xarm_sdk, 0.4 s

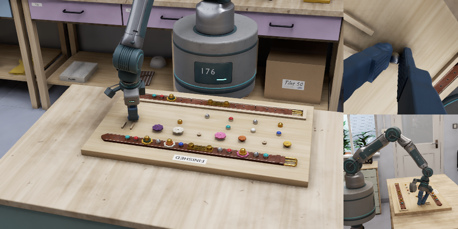R 483 -258 38, -32 -7 -95, -92 -22 33, 14. Camera 1890 63 888, -85 -11 -51, -11 99 -3
arm.set_servo_cartesian([483.4, -258.2, 37.7, 161.0, 0.1, -76.8])
arm.set_gripper_position(130)

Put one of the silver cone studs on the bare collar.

arm.set_servo_cartesian([467.1, -232.7, 74.5, 161.1, 0.1, -79.5])
arm.set_gripper_position(121)
